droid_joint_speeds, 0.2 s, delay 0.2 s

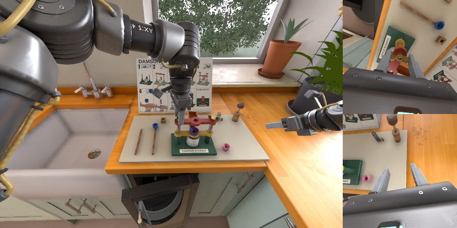R joints 135 80 -121 127 -62 -9 -57, 509 -436 159, 65 14 -74, 22 -98 1, 52. L joints 130 -10 -121 78 -59 46 103, 525 -38 187, 0 -1 -100, 98 22 0, 42. Torso joints 847. Base. Camera 136 -2 510, 79 -1 -62, -1 -100 0

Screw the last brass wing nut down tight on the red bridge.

[0.00, 0.00, 0.00, 0.00, 0.00, 0.00, 0.00, 0.52, 0.14, -0.04, -0.28, 0.10, 0.50, 0.11, -1.77, 0.67, 0.001, 0.000, 0.000, 0.00]
